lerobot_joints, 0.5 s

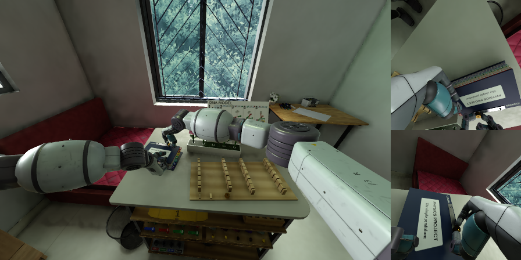R joints 113 13 -93 70 71 -48 21, 890 158 53, 1 -1 -100, 75 67 0, 5, tips 24 40 133, 27 77 135, 9 54 92. L joints 112 57 -99 119 -134 47 73, 763 166 76, 94 -25 -25, 30 19 94, 0, tips 22 -43 153, 24 -72 155, 9 -54 93. Torso joints 380. Base. Head 0 32. Camera 241 -1 573, 85 0 -53, 0 -100 0
{"right_j1.pos": 112.8, "right_j2.pos": 12.8, "right_j3.pos": -92.6, "right_j4.pos": 69.5, "right_j5.pos": 70.9, "right_j6.pos": -48.0, "right_j7.pos": 21.0, "right_grip.pos": 5, "right_thumb_x.pos": 24.3, "right_thumb_y.pos": 39.5, "right_thumb_z.pos": 133.2, "right_index_x.pos": 26.5, "right_index_y.pos": 76.8, "right_index_z.pos": 135.3, "right_middle_x.pos": 8.6, "right_middle_y.pos": 53.9, "right_middle_z.pos": 92.3, "left_j1.pos": 111.7, "left_j2.pos": 57.0, "left_j3.pos": -99.3, "left_j4.pos": 119.0, "left_j5.pos": -133.5, "left_j6.pos": 47.2, "left_j7.pos": 72.8, "left_grip.pos": 0, "left_thumb_x.pos": 21.7, "left_thumb_y.pos": -43.1, "left_thumb_z.pos": 153.4, "left_index_x.pos": 24.2, "left_index_y.pos": -71.6, "left_index_z.pos": 154.6, "left_middle_x.pos": 8.5, "left_middle_y.pos": -54.3, "left_middle_z.pos": 92.9, "t1.pos": 380.4, "forward.pos": 0.0, "left.pos": 0.0, "turn_left.pos": 0.0, "pan.pos": -0.1, "tilt.pos": 32.0}

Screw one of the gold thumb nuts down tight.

{"right_j1.pos": 111.7, "right_j2.pos": 10.4, "right_j3.pos": -91.3, "right_j4.pos": 73.2, "right_j5.pos": 49.8, "right_j6.pos": -63.6, "right_j7.pos": 60.7, "right_grip.pos": 0, "right_thumb_x.pos": 26.2, "right_thumb_y.pos": 56.9, "right_thumb_z.pos": 124.1, "right_index_x.pos": 29.4, "right_index_y.pos": 59.1, "right_index_z.pos": 125.4, "right_middle_x.pos": 8.7, "right_middle_y.pos": 53.5, "right_middle_z.pos": 88.7, "left_j1.pos": 111.2, "left_j2.pos": 57.0, "left_j3.pos": -99.5, "left_j4.pos": 118.7, "left_j5.pos": -134.4, "left_j6.pos": 46.8, "left_j7.pos": 73.1, "left_grip.pos": 6, "left_thumb_x.pos": 21.6, "left_thumb_y.pos": -43.2, "left_thumb_z.pos": 153.3, "left_index_x.pos": 22.2, "left_index_y.pos": -88.7, "left_index_z.pos": 157.6, "left_middle_x.pos": 8.2, "left_middle_y.pos": -54.4, "left_middle_z.pos": 93.3, "t1.pos": 379.3, "forward.pos": 0.1, "left.pos": 0.0, "turn_left.pos": 0.0, "pan.pos": -0.1, "tilt.pos": 32.2}
